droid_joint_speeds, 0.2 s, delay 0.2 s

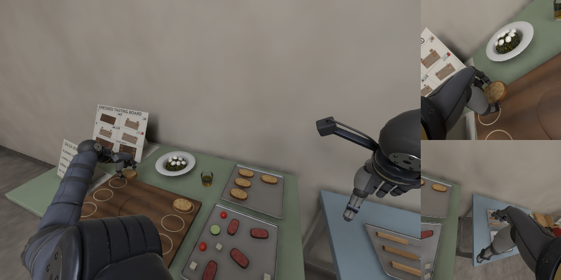R joints 106 10 -82 99 -110 97 -94, 505 58 328, 0 0 -100, 100 0 0, 96, tips 15 -12 123, 21 106 124, 4 106 125, -13 107 122, -28 104 102. L joints -35 45 78 79 65 -76 -30, 181 774 90, 0 0 -100, -87 -48 0, 31, tips 15 -15 124, 15 -78 125, 6 -45 64, -10 -43 57, -22 -41 52. Torso joints 733. Base. Camera 107 70 619, 54 67 -51, 78 -63 0

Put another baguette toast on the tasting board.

[0.00, 0.01, 0.00, 0.01, 0.00, 0.00, 0.00, 0.00, 0.000, 0.000, 0.000, 0.000, 0.000, 0.000, 0.000, 0.000, 0.000, 0.000, 0.000, 0.000, 0.000, 0.000, 0.000, 0.01, 0.12, 0.09, -0.50, 0.07, 0.06, -0.38, 0.83, 0.000, 0.000, 0.000, 0.000, 0.000, 0.000, 0.000, 0.000, 0.000, 0.000, 0.000, 0.000, 0.000, 0.000, 0.000, 0.000, 0.000, 0.000, 0.00]
